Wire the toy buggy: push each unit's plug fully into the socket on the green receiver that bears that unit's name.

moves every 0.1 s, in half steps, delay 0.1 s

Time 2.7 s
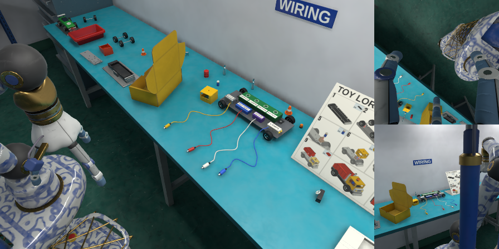C543 R430617343500600499416501554142t500418647i571541647m429541647e353579345

hold
R500496500
R500484500e500484500
R500466500e500466500
R500452500e500454500
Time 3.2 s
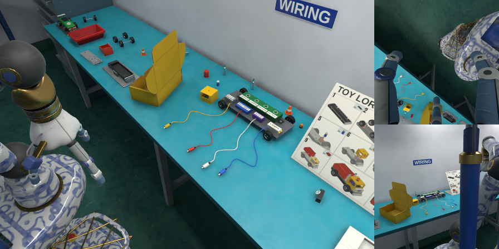C543 R430614343500600500416501554142t500418647i571541647m429541647e353578345

R500444500e504452502
R500446500e502454502
R500454500e500456502
R500460500e500458500
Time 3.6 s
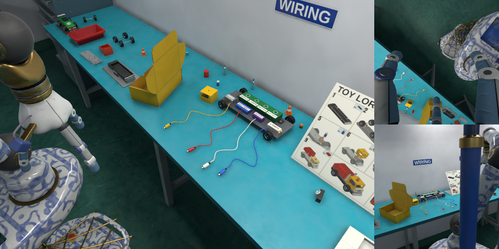C543 R430603343500600499416501554142t500418647i571541647m429541647e353568345

R500460500e500458500
R500460500e500458500
R500462500e500458498
R500472502e498462496
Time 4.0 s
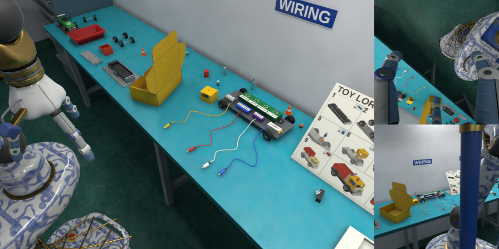C543 R430595343500600499416501554142t500418647i571541647m429541647e353559345

Re498478498
hold
hold
hold
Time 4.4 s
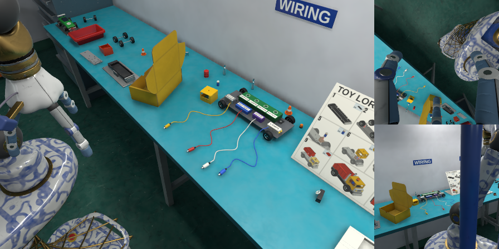C543 R430593343500600499416501554142t500418647i571541647m429541647e353554345

hold
B501499499
B504494495
B510485487
R504500500 B517474478
